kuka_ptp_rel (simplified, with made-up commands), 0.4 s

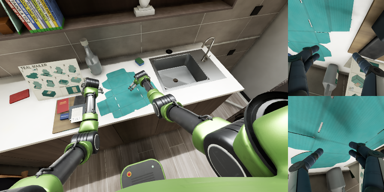R joints -7 39 37 -12 -39 -112, 765 -96 966, 19 47 -86, -73 65 19, 66, tips 0 -42 145, 12 41 146, -12 41 146. L joints -6 27 70 -35 -82 -70, 718 209 1029, 42 -12 -90, -5 99 -16, 85, tips 0 52 146, 12 -50 147, -12 -50 147. Torso joints 818. Base. Camera 106 -22 1810, 53 -14 -84, -26 -97 0

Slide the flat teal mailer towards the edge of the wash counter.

R: PTP_REL {A1 -0.08, A2 0.15, A3 -0.30, A4 -0.16, A5 0.10, A6 0.18}
R: GRIP(66.1)
L: PTP_REL {A1 0.11, A2 0.05, A3 -0.13, A4 0.07, A5 0.11, A6 -0.04}
L: GRIP(85.7)
SET_base({forward 14.1, left -82.7, turn_left 0.33})
